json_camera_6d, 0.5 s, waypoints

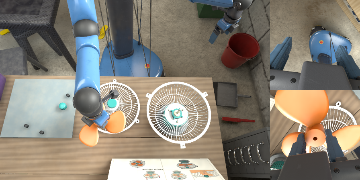R -139 115 766, -2 38 92, -78 -59 22, 43. L 426 -273 1005, -1 38 92, -82 52 -23, 94. Base. Camera 918, 2 -38 -92
{"right": {"position": [-0.139, 0.115, 0.766], "rotation": [-0.629, 0.714, -0.308, -0.777, -0.588, 0.224], "gripper": 0.043}, "left": {"position": [0.426, -0.273, 1.005], "rotation": [0.567, 0.764, -0.308, -0.824, 0.519, -0.228], "gripper": 0.094}, "base": [0.000, 0.000, 0.000]}

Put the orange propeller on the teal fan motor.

{"right": {"position": [0.022, 0.107, 0.706], "rotation": [-0.896, 0.406, -0.181, -0.444, -0.830, 0.337], "gripper": 0.033}, "left": {"position": [0.426, -0.273, 1.005], "rotation": [0.567, 0.764, -0.308, -0.824, 0.519, -0.229], "gripper": 0.094}, "base": [0.000, 0.000, 0.000]}
